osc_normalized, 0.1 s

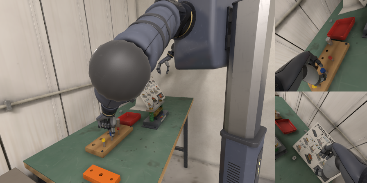R 500 -251 1113, 0 -1 -100, 77 64 0, 39, tips 15 20 124, 21 74 125, 4 74 126, -12 75 122, -28 76 109. L 313 361 886, -1 0 -100, -99 10 1, 11, tips 15 -29 124, 15 -66 125, 6 -43 74, -10 -40 66, -21 -39 60. Base. Camera -240 598 1206, 78 -59 -21, -62 -78 -8

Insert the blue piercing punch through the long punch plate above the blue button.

[0.000, 0.000, 0.000, 0.000, 0.000, 0.000, 0.19, 0.000, 0.000, 0.000, 0.000, 0.000, 0.000, 0.000, 0.000, 0.000, 0.000, 0.000, 0.000, 0.000, 0.000, 0.000, 0.000, 0.000, 0.000, 0.000, 0.000, 0.000, 0.89, 0.000, 0.000, 0.000, 0.000, 0.000, 0.000, 0.000, 0.000, 0.000, 0.000, 0.000, 0.000, 0.000, 0.000, 0.000, 0.000, 0.000, 0.000]
